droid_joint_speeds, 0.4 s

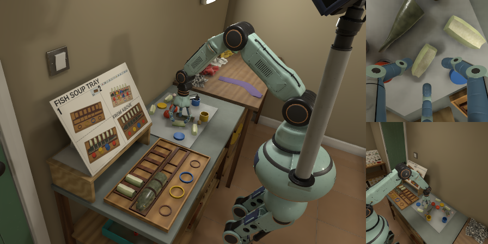R joints 12 46 92 3 35 -124, 520 -111 65, 1 1 -100, -34 94 1, 58, tips 0 -37 147, 32 19 147, -32 18 147. Torso joints 291. Base. Camera 90 1057 885, 27 -78 -56, -91 -40 11

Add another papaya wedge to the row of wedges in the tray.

[0.00, 0.07, -0.03, 0.01, -0.04, -0.03, 0.59, 0.000, 0.000, 0.000, 0.000, 0.000, 0.000, 0.000, 0.000, 0.000, 0.000, 0.000, 0.000, 0.000]
